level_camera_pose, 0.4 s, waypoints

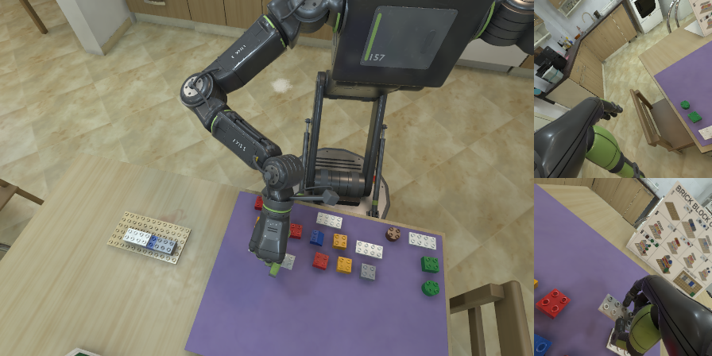R 17 684 215, 1 100 -2, -25 -2 -97, 11, tips 18 28 107, 18 64 108, 6 45 64, -10 43 57, -22 42 52. L 547 433 241, -1 100 0, 11 0 99, 96, tips 15 12 123, 21 -106 124, 4 -106 125, -13 -107 122, -28 -104 102. Base. Camera 738, -1 85 53, 100 1 0
R504671304501600498475498403011t500500500i500500500m500500500r500500500l500500500 L637608310499600500511500599096t500500500i500500500m500500500r500500500l500500500 B500500500

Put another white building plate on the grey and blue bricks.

R467671309502600498475498403000t500511495i502489495l501500501
